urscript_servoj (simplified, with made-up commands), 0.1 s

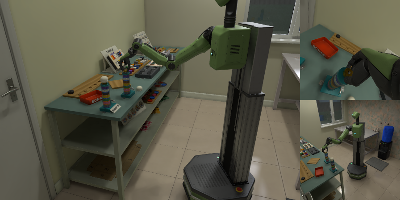R joints 45 22 80 -94 26, 649 -379 216, 0 0 -100, 79 -61 0, 24, tips 15 26 124, 23 66 125, 6 65 125, -10 42 56. Torso joints 727. Base. Camera 715 1330 741, -13 -90 -42, -99 15 -2
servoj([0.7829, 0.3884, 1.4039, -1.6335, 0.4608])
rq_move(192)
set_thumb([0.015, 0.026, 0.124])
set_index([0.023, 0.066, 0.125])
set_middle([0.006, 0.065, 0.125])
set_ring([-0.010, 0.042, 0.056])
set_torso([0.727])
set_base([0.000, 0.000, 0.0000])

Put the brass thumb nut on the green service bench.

servoj([0.7863, 0.3895, 1.4107, -1.6430, 0.4594])
rq_move(230)
set_thumb([0.016, 0.038, 0.122])
set_index([0.023, 0.060, 0.123])
set_middle([0.006, 0.060, 0.123])
set_base([0.000, 0.000, 0.0001])
